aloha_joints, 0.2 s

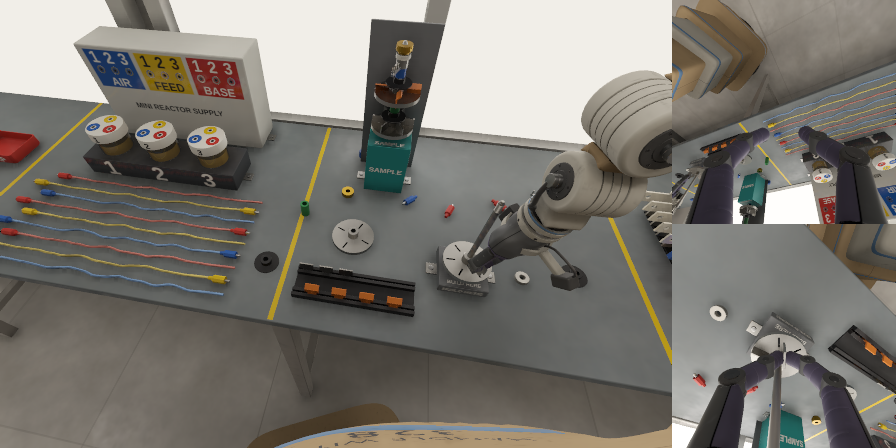R joints 111 59 -124 136 -66 -15 64, 307 -330 90, 19 3 -98, -15 99 1, 0, tips 0 -7 146, 0 7 147. L joints 142 60 -116 128 -75 25 25, 336 308 270, 18 -18 -97, 71 70 0, 33, tips 0 25 146, 0 -25 147. Torso joints 523. Base. Head -14 52. Camera 91 -19 566, 60 -15 -79, -24 -97 0
[2.471, 1.043, -2.021, 2.241, -1.308, 0.435, 0.434, 0.26, 0.000, 0.025, 0.146, 0.000, -0.025, 0.147, 1.929, 1.031, -2.165, 2.377, -1.149, -0.261, 1.117, 0.00, 0.000, -0.007, 0.146, 0.000, 0.007, 0.147, 0.523, 0.000, 0.000, 0.000, -0.245, 0.906]

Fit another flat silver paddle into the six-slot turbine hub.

[2.472, 1.043, -2.021, 2.243, -1.309, 0.435, 0.436, 0.27, 0.000, 0.025, 0.146, 0.000, -0.025, 0.147, 1.928, 1.035, -2.166, 2.366, -1.152, -0.259, 1.108, 0.00, 0.000, -0.002, 0.144, 0.000, -0.001, 0.143, 0.523, 0.000, 0.000, 0.000, -0.246, 0.903]
